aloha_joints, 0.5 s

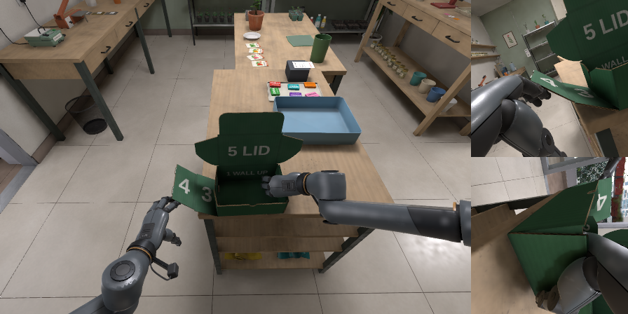R joints 44 66 -87 104 14 -5 -8, 549 -140 805, 65 2 -76, -10 99 -6, 23, tips 17 27 123, 25 66 125, 6 67 125, -14 67 121. L joints -22 56 -41 121 -59 -36 116, 407 174 834, 46 -25 -86, -89 -12 -44, 96, tips 17 13 122, 29 -107 123, 6 -107 125, -18 -107 121. Torso joints 686. Base. Head 0 49. Camera 126 1 1438, 66 0 -75, 0 -100 0
[-0.388, 0.978, -0.721, 2.110, -1.021, -0.629, 2.027, 1.00, 0.017, 0.013, 0.122, 0.029, -0.107, 0.123, 0.006, -0.107, 0.125, -0.018, -0.107, 0.121, 0.764, 1.152, -1.513, 1.822, 0.244, -0.084, -0.145, 0.24, 0.017, 0.027, 0.123, 0.025, 0.066, 0.125, 0.006, 0.067, 0.125, -0.014, 0.067, 0.121, 0.686, 0.000, 0.000, 0.000, 0.000, 0.850]

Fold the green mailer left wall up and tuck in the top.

[-0.274, 0.985, -0.731, 2.081, -0.789, -0.366, 2.112, 1.00, 0.017, 0.013, 0.122, 0.029, -0.107, 0.123, 0.006, -0.107, 0.125, -0.018, -0.107, 0.121, 0.701, 1.131, -1.458, 1.796, 0.205, -0.080, -0.164, 0.21, 0.017, 0.030, 0.123, 0.025, 0.067, 0.125, 0.006, 0.067, 0.125, -0.014, 0.067, 0.121, 0.684, 0.000, 0.000, 0.000, 0.001, 0.850]
